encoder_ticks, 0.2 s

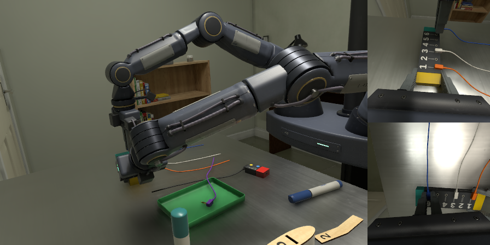R joints -4 65 -12 44 -12 71 -6, 663 -227 55, 0 -4 -100, -16 99 -3, 8. L joints -6 89 10 25 22 64 87, 680 -101 17, 1 -77 -63, -100 -1 0, 50. Torso joints 538. Camera 810 555 329, -38 -89 -27, -91 41 -9
2002,2789,1914,2550,1910,2859,1978,8,1974,3059,2166,2335,2304,2771,3039,50,538

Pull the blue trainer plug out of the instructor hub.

2001,2790,1914,2550,1910,2859,1979,0,1977,3067,2167,2331,2303,2769,3035,40,537
